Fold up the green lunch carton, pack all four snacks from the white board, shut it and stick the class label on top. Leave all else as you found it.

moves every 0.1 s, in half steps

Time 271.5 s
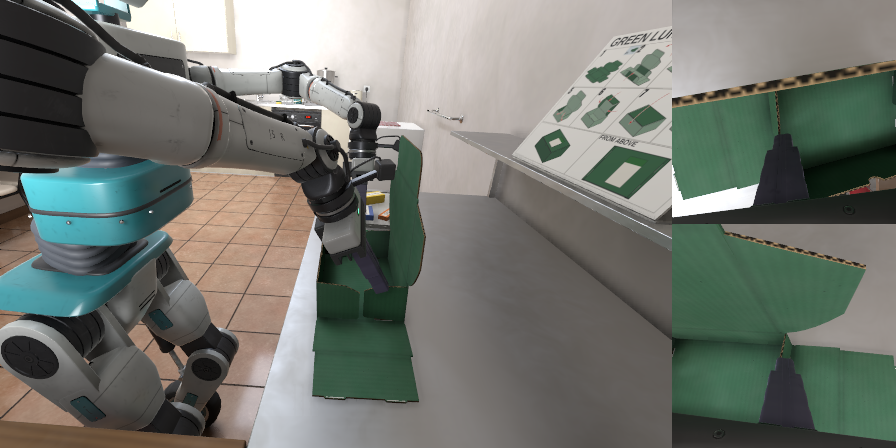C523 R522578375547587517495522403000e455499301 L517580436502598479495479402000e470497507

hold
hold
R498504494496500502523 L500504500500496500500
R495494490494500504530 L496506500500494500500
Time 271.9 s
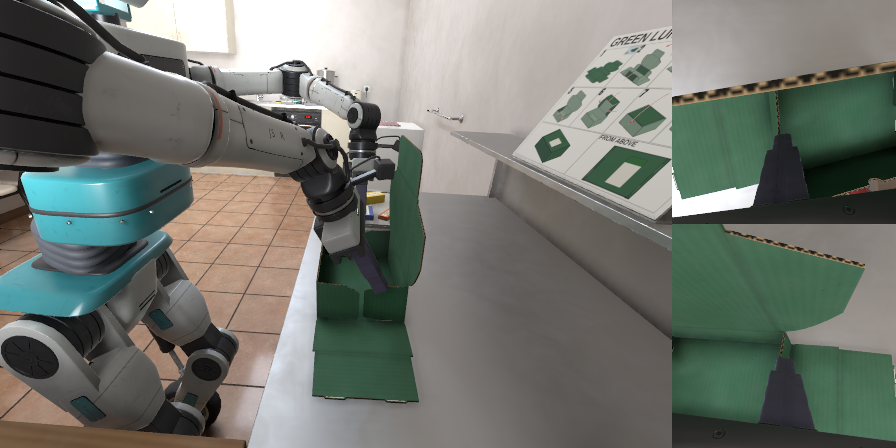C523 R522578374546587516495520402000e455498301 L517580436503598479497479402000e470497507

R487490489490498505500
R474490494484498507535
R464500500477496509500
R462512502477496511504
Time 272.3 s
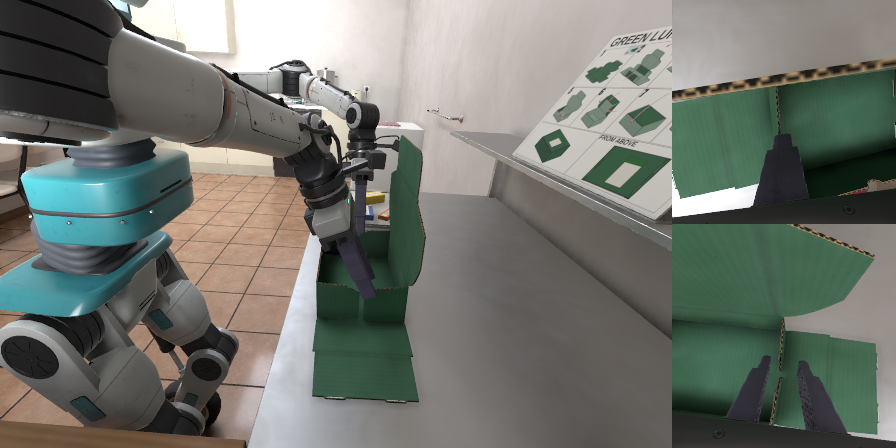C523 R517576374542591507496509401035e457495304 L517580436503598479497479402000e470496508

R476528501481498509500
R494544502488498505491 L496506500
R508558502e517518523
R516562503500500500494
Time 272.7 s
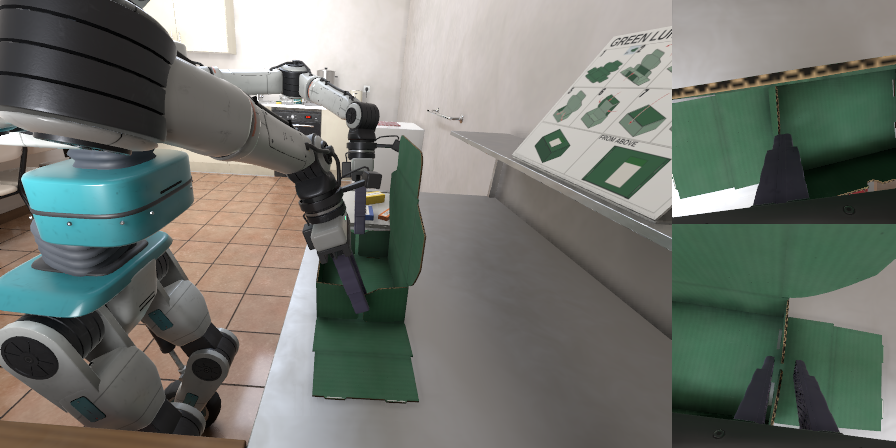C523 R515587374538593499497500400020e461497310 L517580435503598479497479402000e470497508

R516554503500500500500
R514546505
R510534505
R506522502500500500480
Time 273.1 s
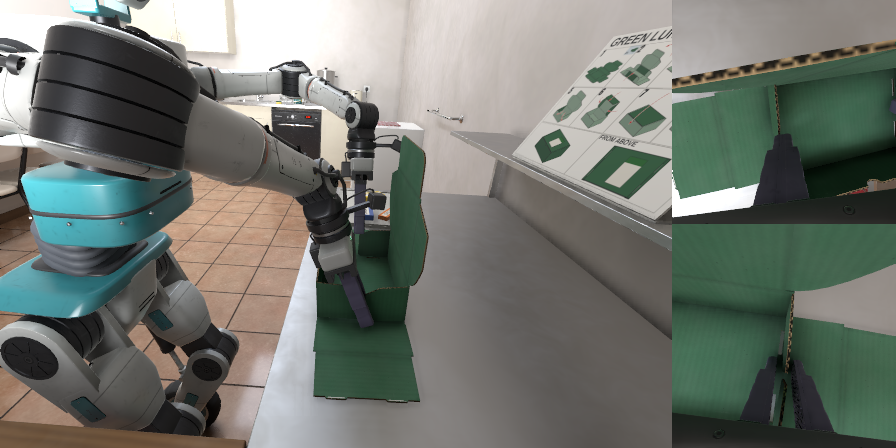C523 R517594375538593499498500400012e463502313 L516579435504598479497479402000e470497508

R504522502
hold
R502522498
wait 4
L500482502e500482498
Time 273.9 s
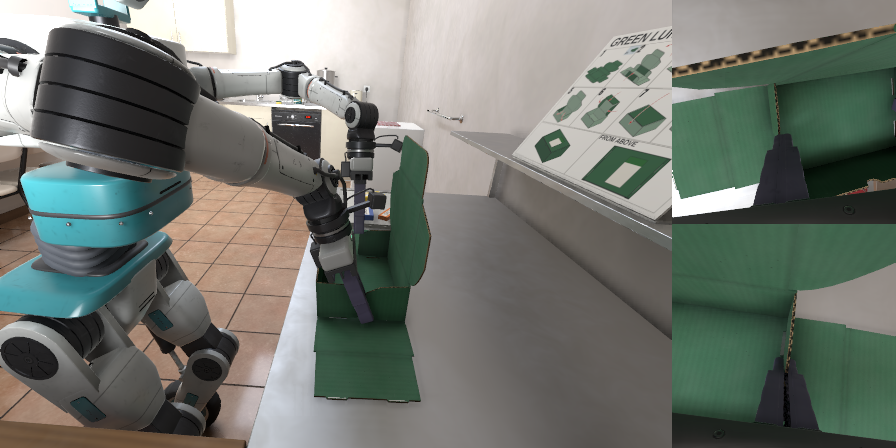C523 R517594375538593499498500400003e463503313 L516579435503598479497479402000e470497508

L500460504
L505466514
L510490533
L514502561
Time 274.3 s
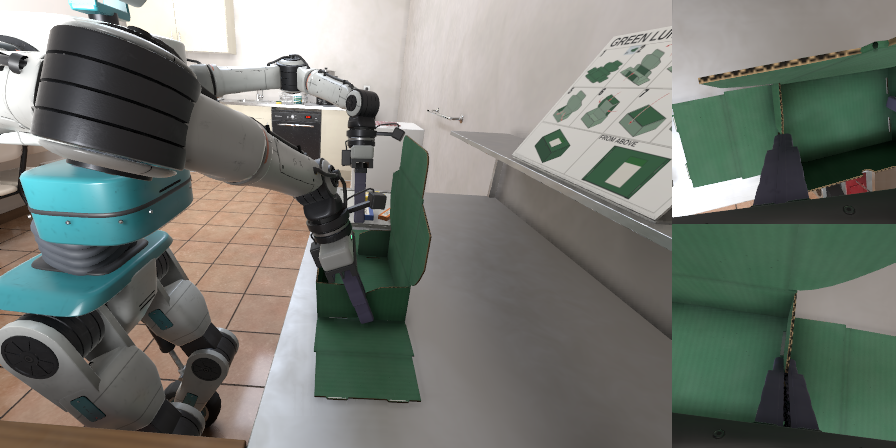C523 R517594375538593499498500400003e463502313 L517573439503598479497479402000e468493511

L517506581500498502500
L521506593
L522506595500500504500e472506538
R502522498502500502500 L520506595e474504533
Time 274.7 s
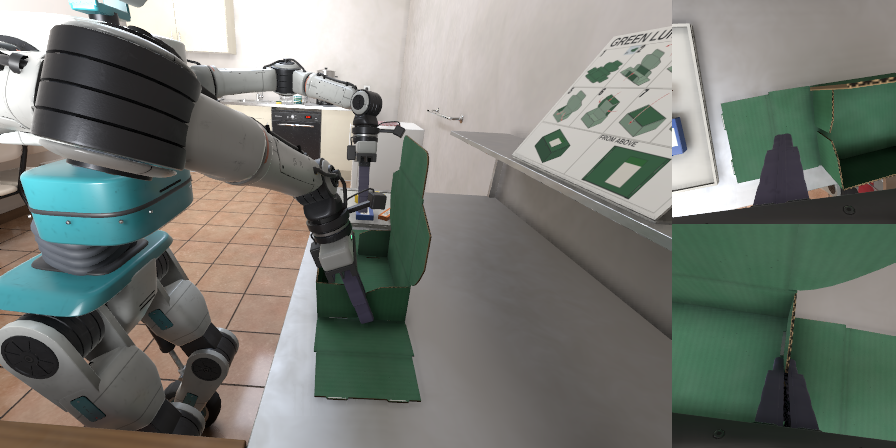C523 R517594375538593499498500400003e463502313 L520574459502598478498478402000e462496520

R502522498506500500500 L520508595500500502500e476504529
R502522498510500501500 L525518588498500502500
R502520498512500501500 L528530574496500502500
R502520498512500501500 L523548547490500503500
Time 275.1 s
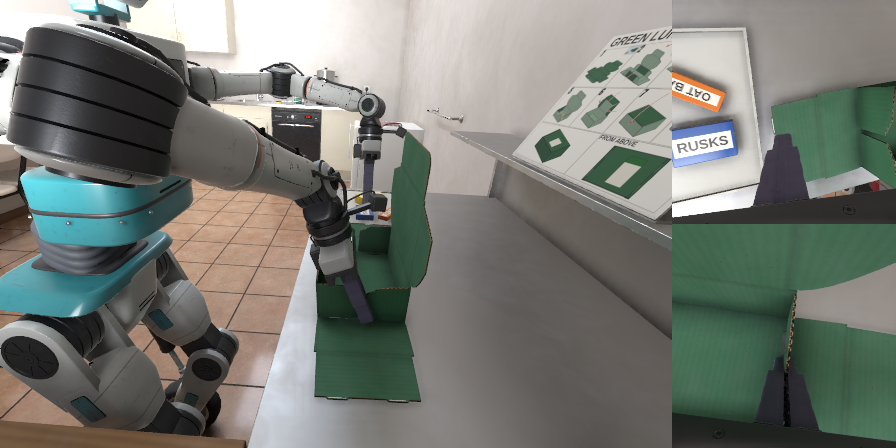C523 R517594375538592504498505400003e462503310 L525577478500597476498476403000e458499525

R502520498512502501500 L521556523484500501500
R502520498512502501500 L514548505484500499500
R502522500510500501500 L508532494486498499500
L505524488484498501500
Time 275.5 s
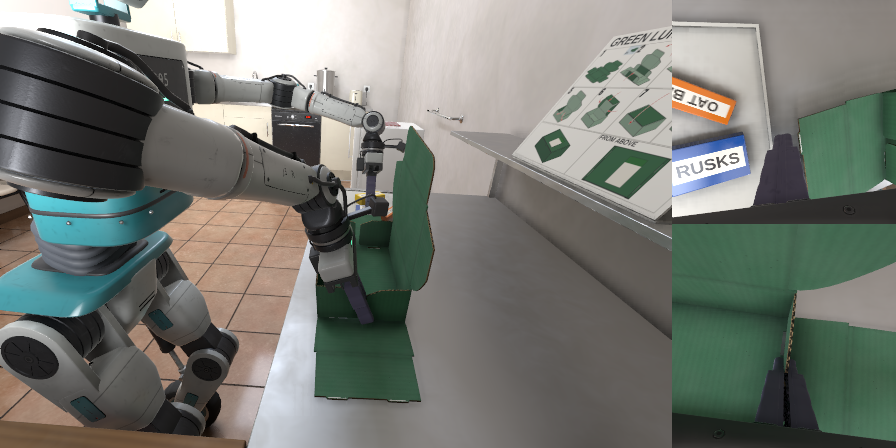C523 R517594375538592511498513401003e459504306 L528587480500594465499465406000e458506525

L503522486482500501500
L503524482478500501500
L503522476474500500500
L502520474478500501500
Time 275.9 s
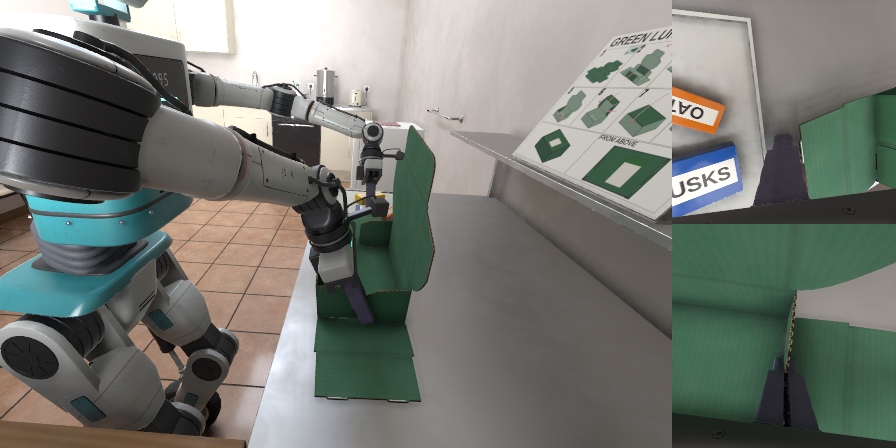C523 R517594375538592511498513401003e459504306 L528591476499586449499449414000e458512524

L501516476484500499500
R502522500500500502500 L503508484492500500500
R502522500496500502500 L503500490
R502522500492500502500 L502494492
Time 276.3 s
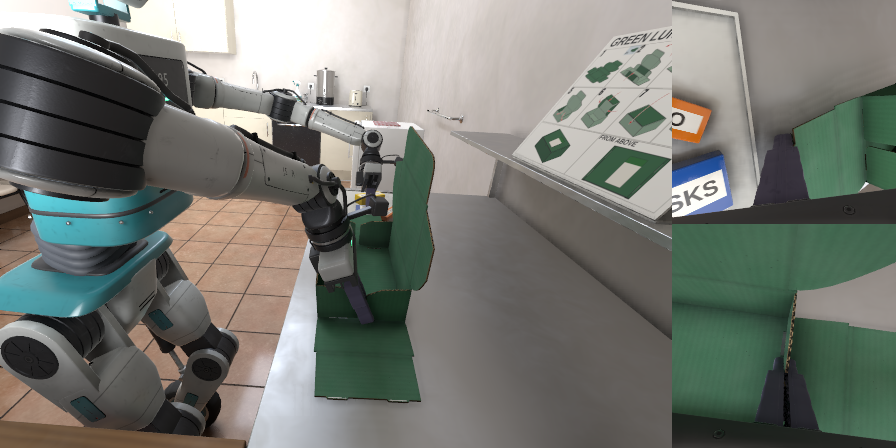C523 R517594375538592509498511401003e460504307 L528593473499582443499443418000e458515524

R502522498490500501500 L501492488e504488500
R502522498490500501500 L501488484
R502522498490500501500 L501482478
R502522498492500502500 L502466466
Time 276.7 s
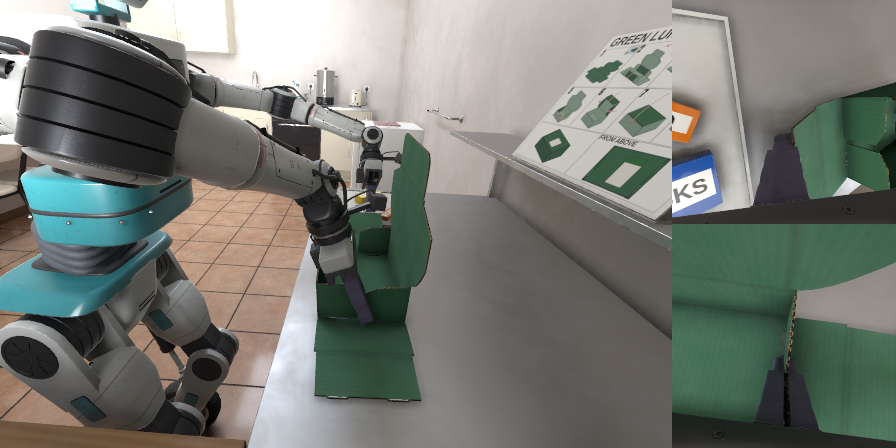C523 R517594375538592501498502400003e463503312 L528590471500582443499443418000e458513524

R502522498496500502500 L501448454498500500520
L501444450498496494500
L501452450499490488540
L503466456497484480540
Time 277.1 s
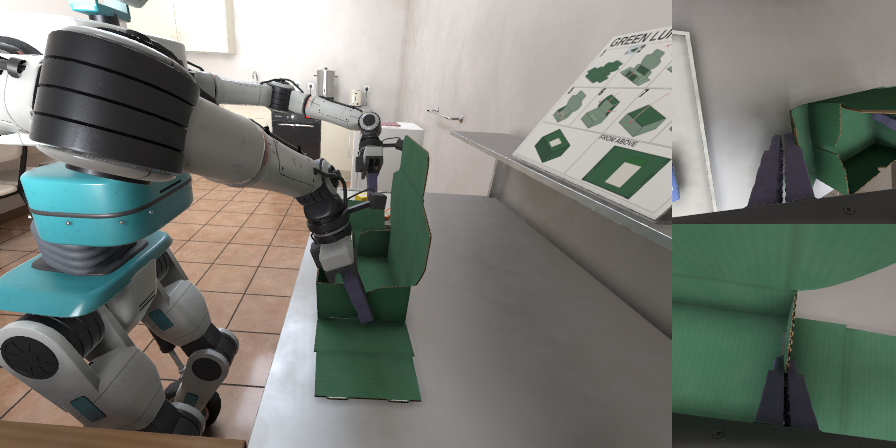C523 R517594375538592499498500400003e463503313 L528578462506582443499443418015e456508527

L501482452494482474540
L497500450492480473526e462494532
L497508452490480473514e469496524
L497510450491480475500
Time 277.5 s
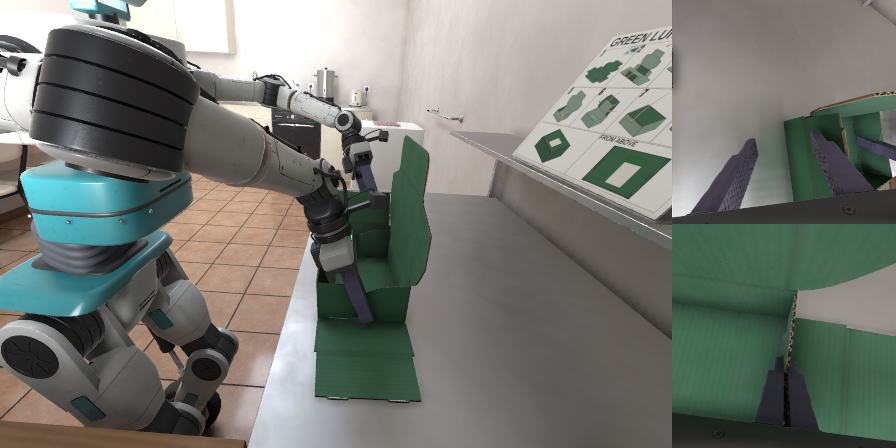C523 R517594375538592499498500400003e463503313 L528574452531574441500438422069e448506534

L501506446493480478500
L501504444495486480500
L499504444499490484500
L499508446505490486500
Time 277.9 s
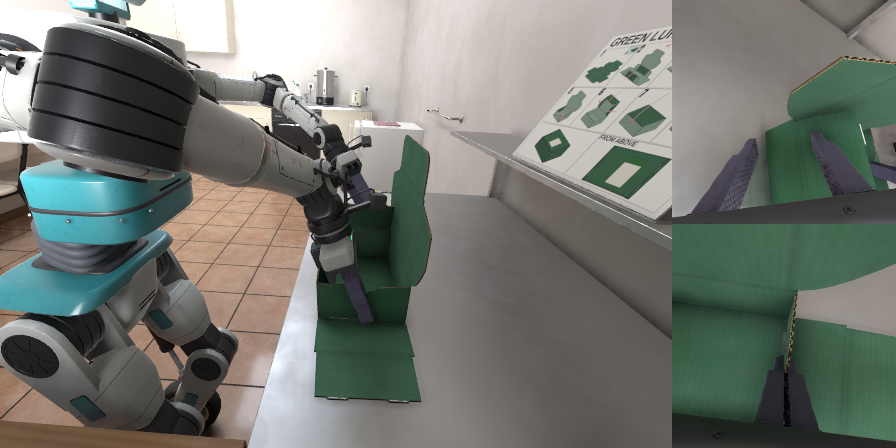C523 R518594375538592500498501400003e463503313 L527575441550566444499436424068e449506533

L499508448509490486500
L502512460515488485500
L508514474521486481497
L511514487527486480500
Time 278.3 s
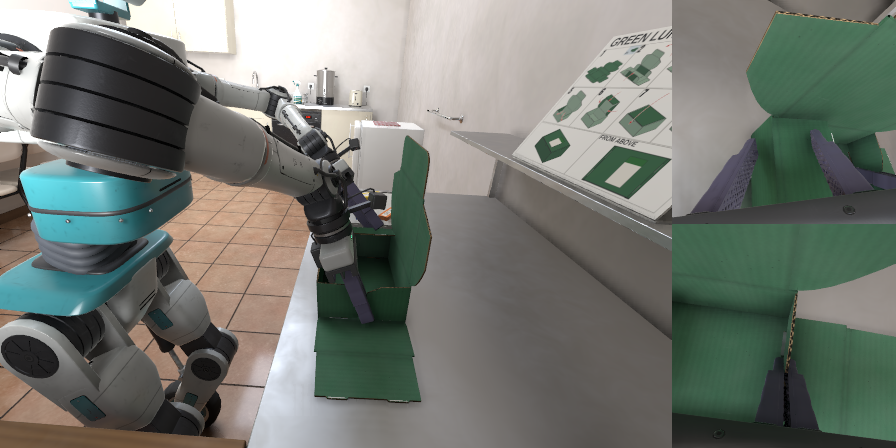C523 R518594375538592499498500400003e463503313 L527576432563564455499444417069e454515528

L510516493531488482493
L510520497533490484500
L508526498535492486489
L508530502535494486500e537512448
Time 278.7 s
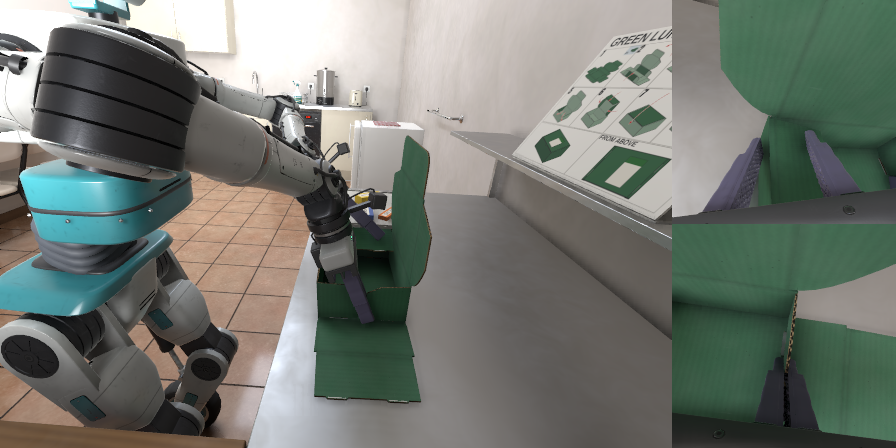C523 R518594375538592499498500400003e463503313 L528579431574563476499466406053e461520518

R500522498500500502500 L508534496535498488491e535512448
L508544502534498494500e527518452
R500522500 L506552502532500500490e523516451
L508548508526500502492
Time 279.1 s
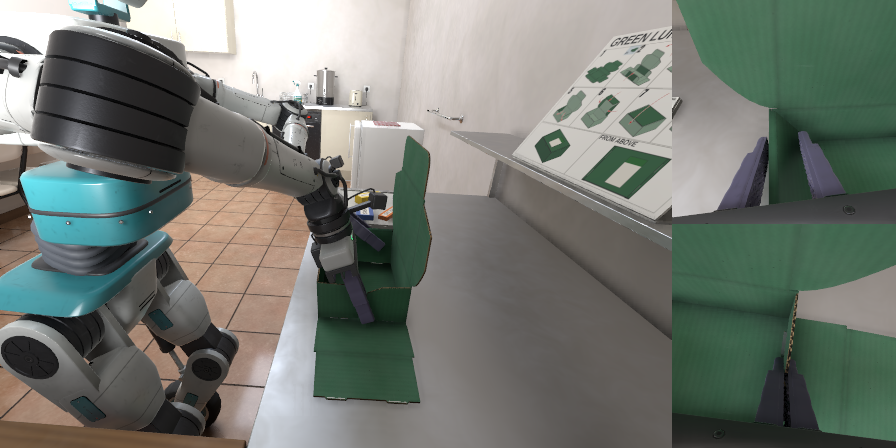C523 R518594375538592499497500400003e463503313 L529585432580560494500491400037e468522507

L506538508518502503490
L505524518510502505464
L503508522
L503500522
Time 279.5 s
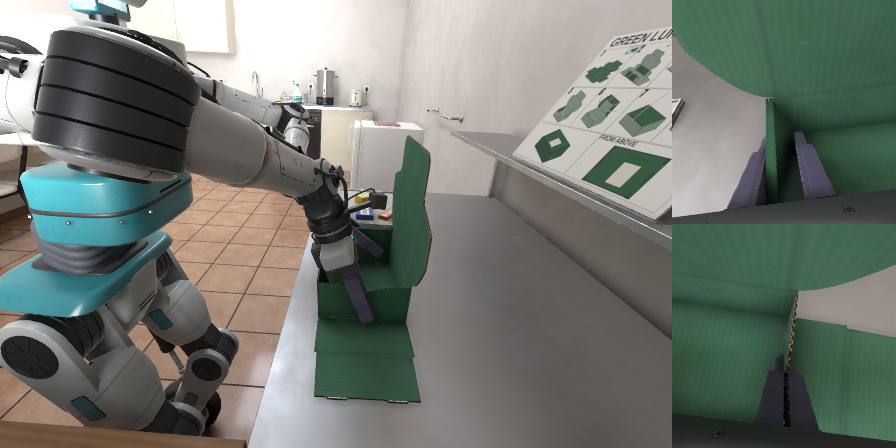C523 R518594375538592499498500400003e463503313 L530589433579561497497499400025e468523506

L505500522
L507498518
hold
hold
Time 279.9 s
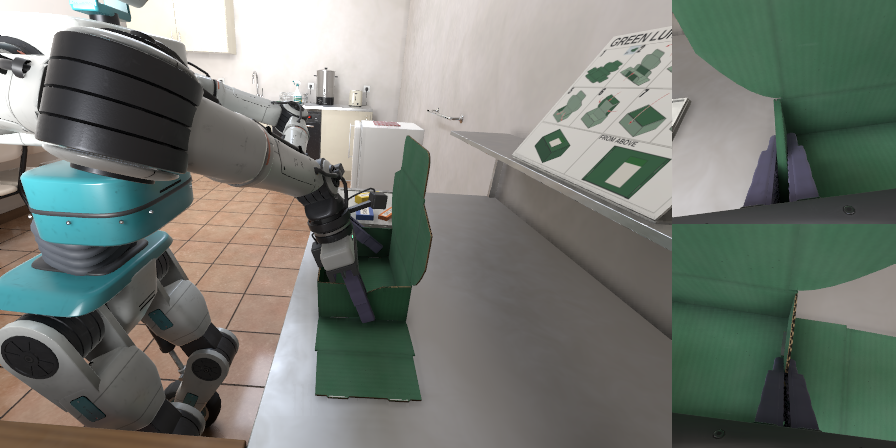C523 R518594376538592499498500400003e463503313 L530589436579561498498499400009e468523508

hold
L504510506504498500497
L502518504506498500500
L502528504508498500500
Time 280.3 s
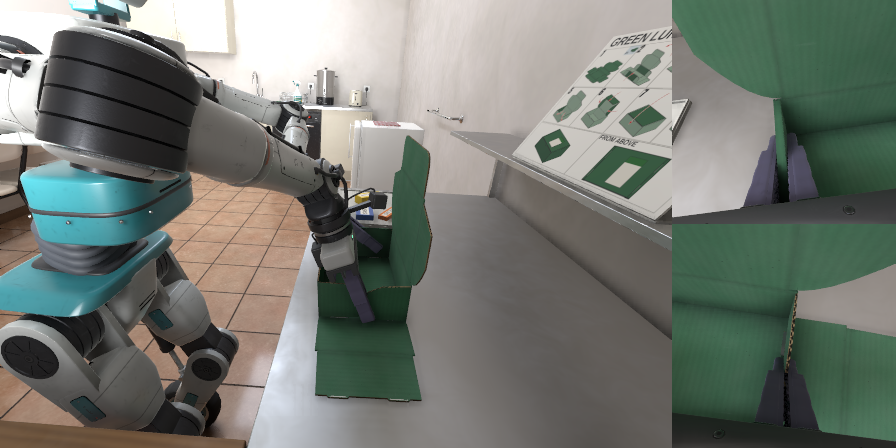C523 R518594376538592499498500400003e464503314 L530589436579561499498501400009e468523507

L502538506510498501505e507510480
L502546508512496501505
L502544508512496501505
L499540510512496501500
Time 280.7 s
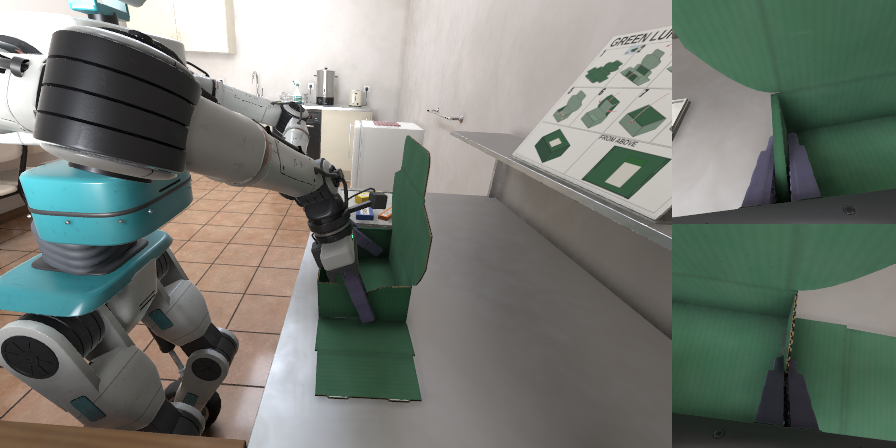C523 R518594376538592499498500400003e464503314 L530591436579561500497504400011e468523505

L502538508510496501505
L502536508
hold
hold
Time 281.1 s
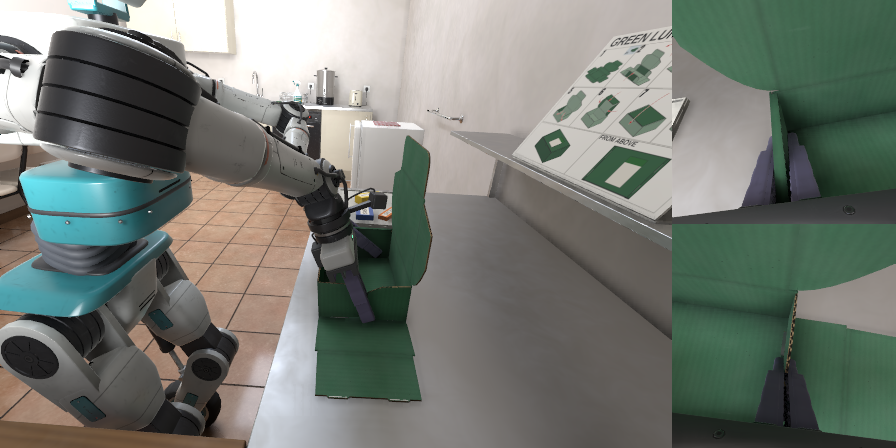C523 R518594376538592499498500400003e464503314 L530592436578563500496505400011e469523505

R498520496500500502513 L504520504498496496490
R498516496500500502523 L504510500490496497500
R496510494 L504506500492498496500
R492498494500500502520
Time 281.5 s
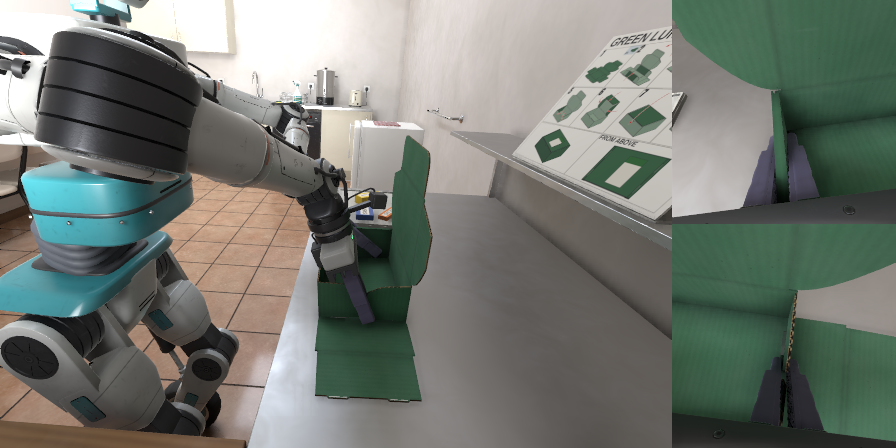C523 R518594376538592499498500400008e463503313 L529592436578563498498500400009e468523507

R484470495
R478438503500500500489e491458487 L504506500
R478418499
R485416489500500502497
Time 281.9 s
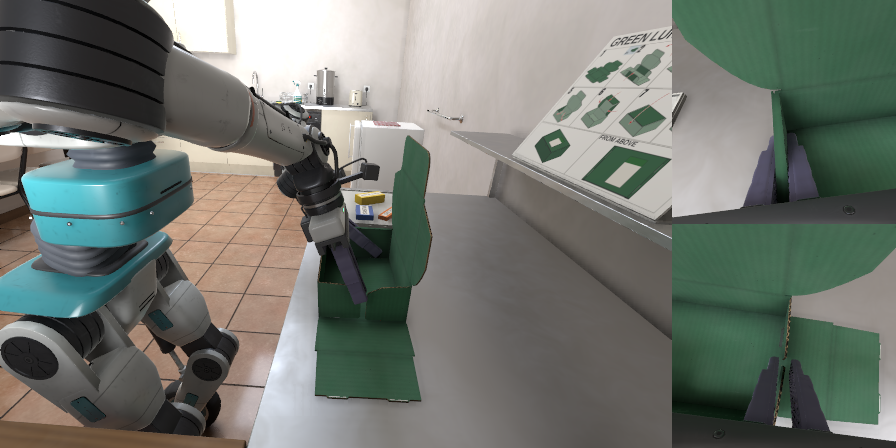C523 R513580375538593499498500400012e461496310 L530592436578563498498500400009e468524507

R494434468500500502500
R501458446
R505482442
R507496450e472496466
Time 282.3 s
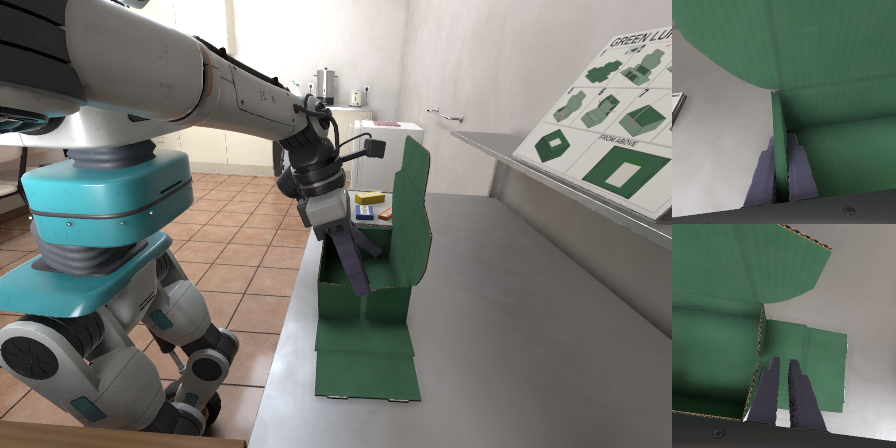C523 R513572364537593499498500400012e454492301 L530592436578563498498500400009e468523507

R508502458502500504500e477498475
R512504459505500510497e479504477
R517510443511498519500e475508475
R524512425515498523500
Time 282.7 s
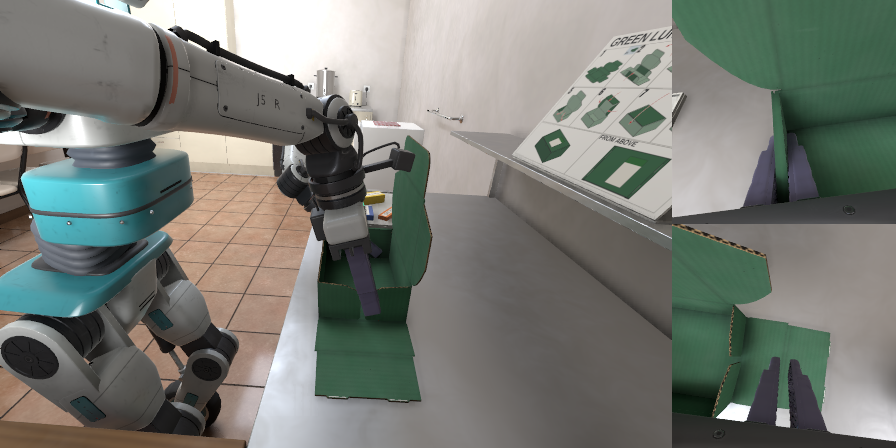C523 R516573352528596505498506400012e449492296 L530592436578563498498500400009e468523507

R529512414517498525500 L504506502498500496500
R529514412517496525500 L504506502494500496500
R529522418517496525500 L504506502490500495500
R528532430517496523500 L504506502488498495500
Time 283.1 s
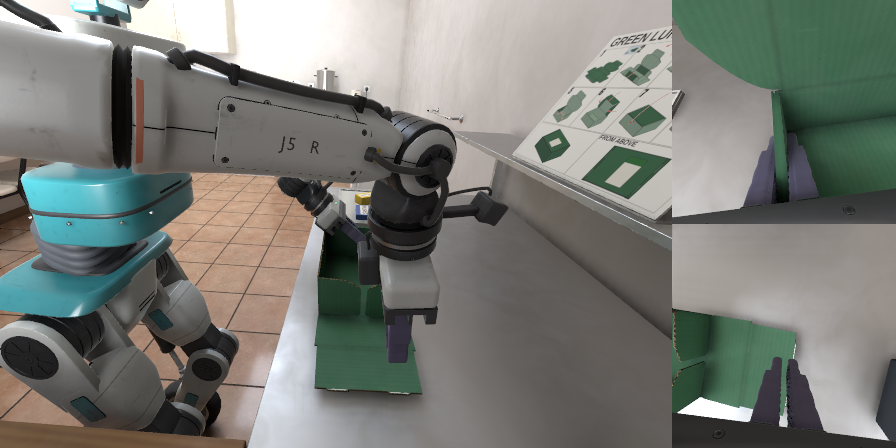C523 R522577334508598519498519402008e447498294 L530592436577563495497495400009e467524509

R525548453519496517500 L504506502488498495500
R519556477521498511500 L504506504488498495500
R512548493518500505503 L504506502488498495500
R508534502514500499503 L504506502492500496500
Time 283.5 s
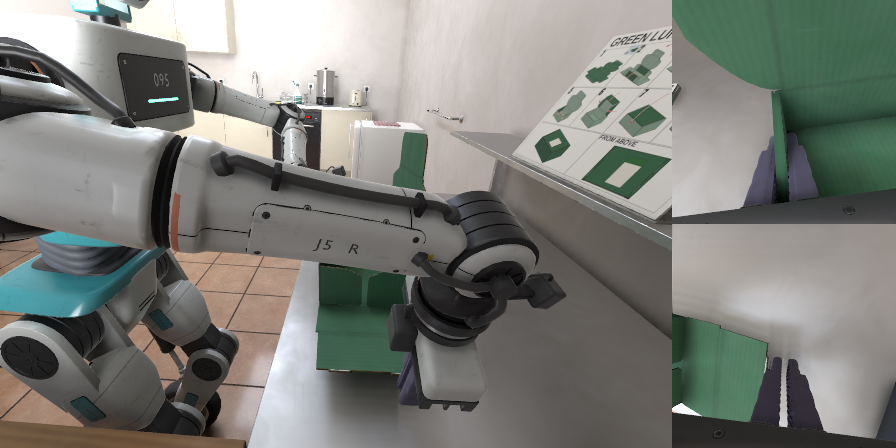C523 R526587330500594534498534406008e453507299 L530592436577563490498487401009e465524512

R506522508514500497503 L504506502494500496500
R503518512518502499503
R503518518522502499497
R503520522526500500500
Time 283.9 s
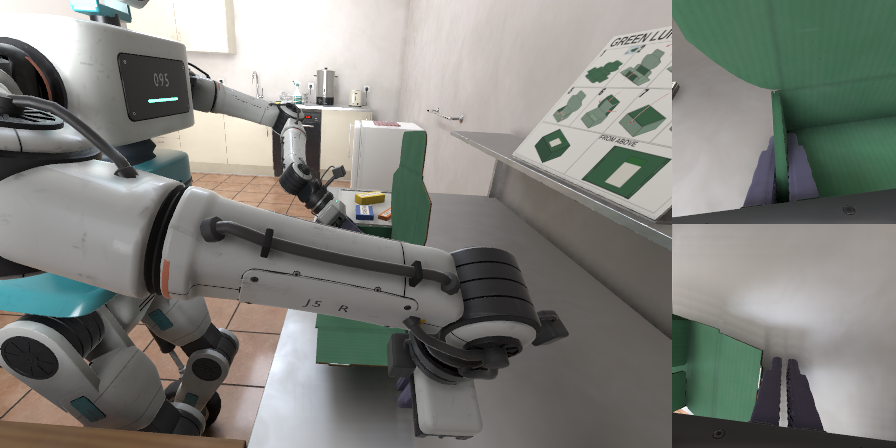C523 R526591332501589546498546411008e452513299 L530592436577562489498486401009e464524513

R501518524522500499500e502524508
R501514522516500499500e504516508
R501506514510500499500e502508504 L502506500502498496500
R500500508 L502506500506498494500
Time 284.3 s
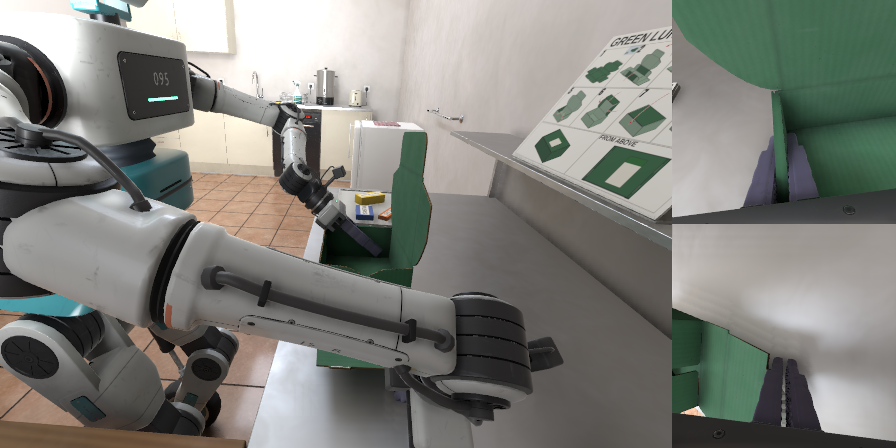C523 R526593337502582557498557418005e453517301 L530592436577563490498488401009e464524512

R502494508 L502506500508500494500
R501490510 L502506500510500495500e511500483
R501486516 L502506498510500495500
R501482522 L502506498510500495500
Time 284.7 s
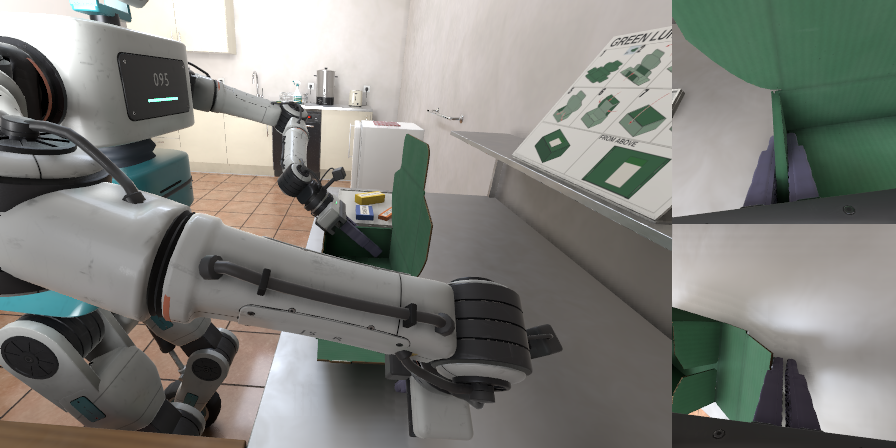C523 R526591339502582557498557418005e453516300 L530592436578563496498496400009e467523509

R500466534 L502506498508500494500
R501450546500500500515 L502506500506500496500
R503446554498504494500 L502506500
R503450554499510486540
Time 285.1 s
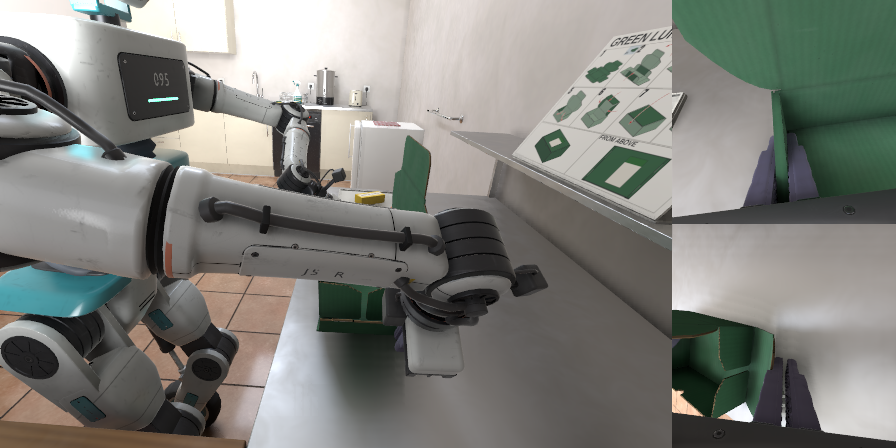C523 R527580348506582556498556417006e451511298 L530592436578563498498500400009e468523507

R501462546503516478500
R499478548508518474540
R499496552510520473525e454496463
R497506552510520473513
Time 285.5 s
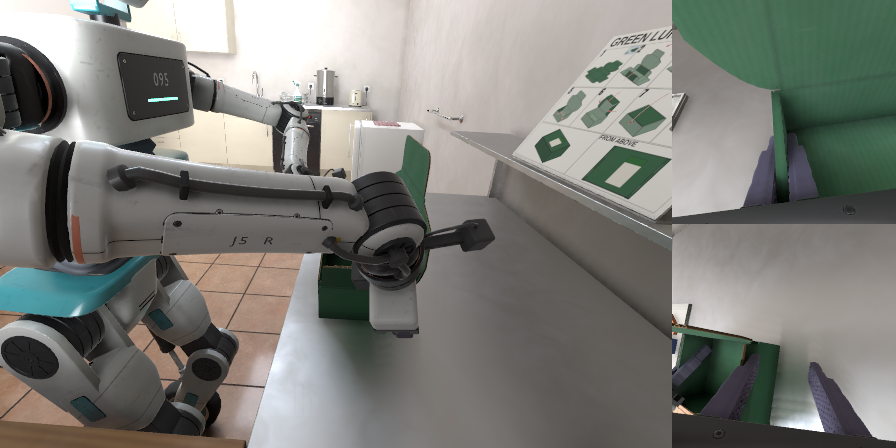C523 R528574358531575558497562421070e441508289 L530592437578563498497500400009e468523507

R497512552508520474500
R499514554505518476500
R503504556503516478500
R501504556499512484500
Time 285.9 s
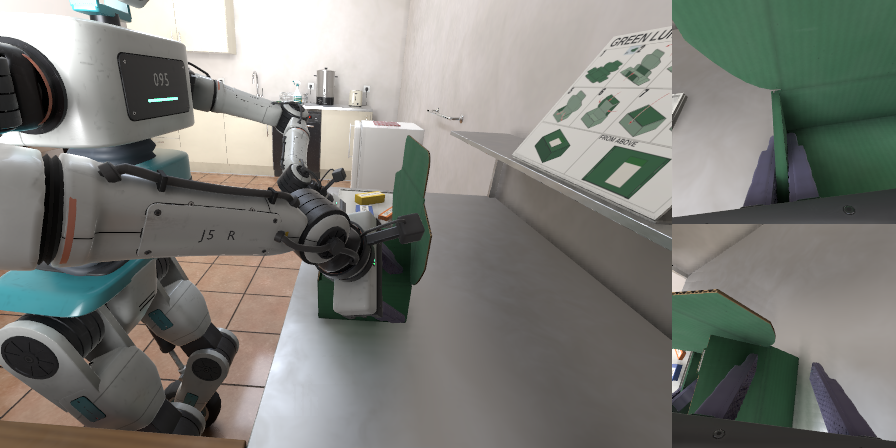C523 R527576368549567555498565424069e438507286 L530592436578563498497500400009e468523507

R499504552495510488500
R497506548493508488500
R500510542489508487500e515548517
R504514526479512485500e519548521
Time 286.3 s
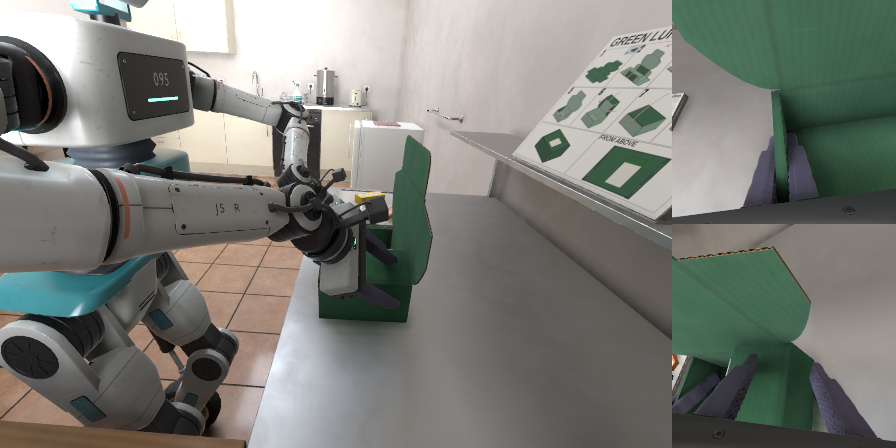C523 R527577378562564545498559419069e442512289 L530592436577563498497500400009e468523507

R507514514473512482497e524540527
R510514509469512482500e528532530
R508520502467510484493
R508522500467508484500
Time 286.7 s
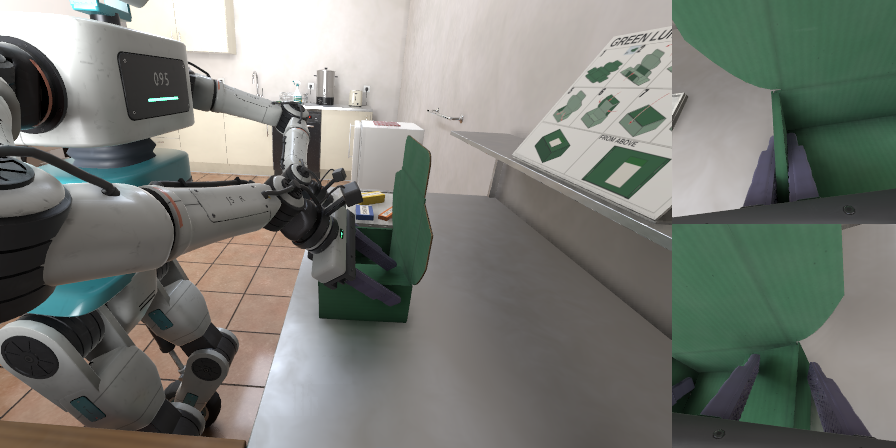C523 R528579381573563526499539408063e448519296 L530592436577563498498500400009e468523507

R506526496465508486489
R506528494465506488500
R504536494464504492490
R505546490464502498492e531510544
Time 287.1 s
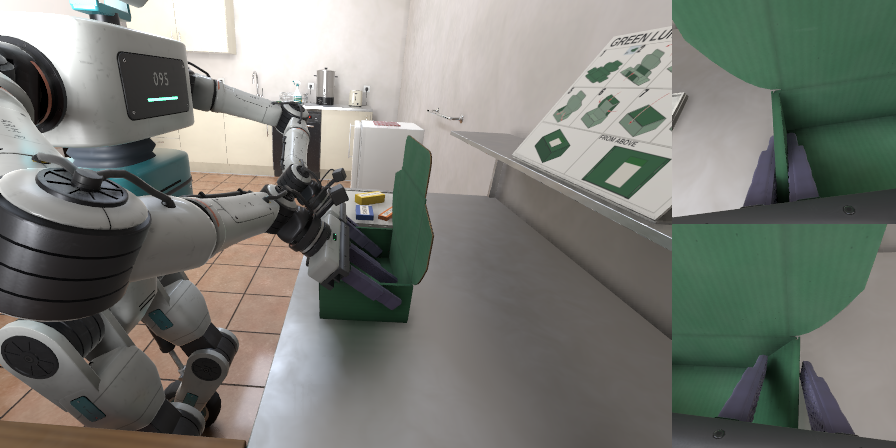C523 R529585380579561507498514401043e454524305 L530592436577563499498500400009e468523507

R505544490470500502491
R505530484478502501493
R503518480486502501460
R501506478494500502460
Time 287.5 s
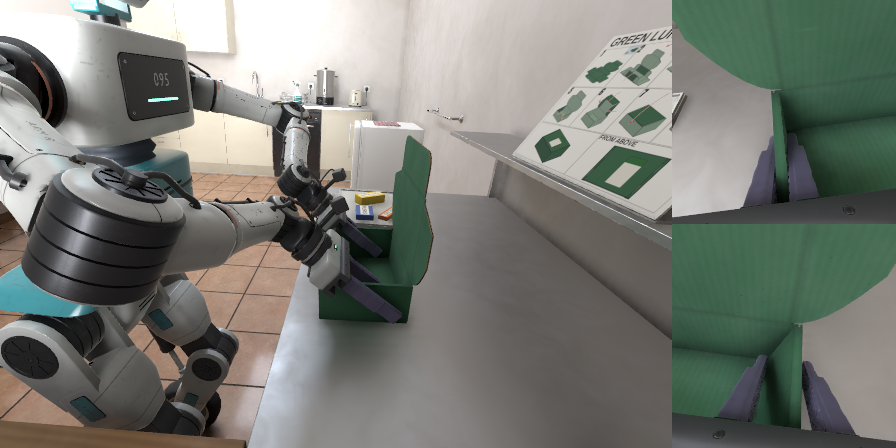C523 R530590378579561498497501400044e458525310 L530592436577563498498500400009e468523507

R501498480498500500460
R503494480498502500464 L502506504
R503494482
R505496480
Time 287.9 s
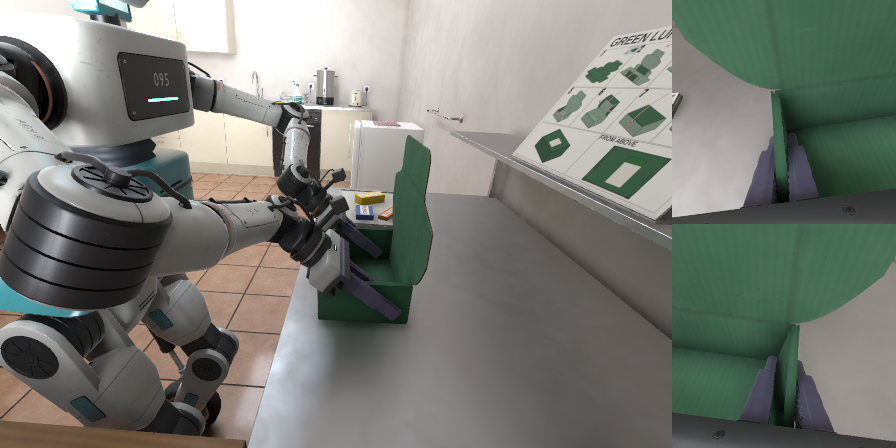C523 R530589375579562499498501400015e456524308 L530592435577563497497499400009e468523507

hold
R502498494
hold
hold
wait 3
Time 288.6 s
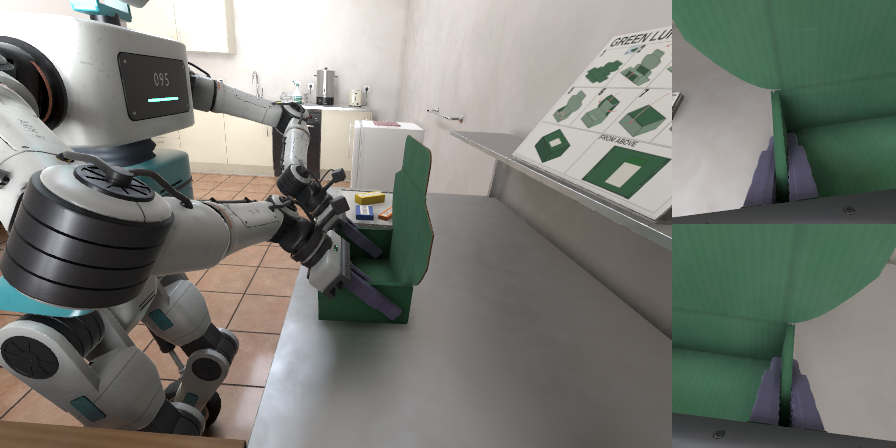C523 R530589375579562497497499400009e457524308 L529592435578563497497499400009e468523506

R502508498498500500505
R502518498496500500500
R502524496492500500500
R502532494490502499500
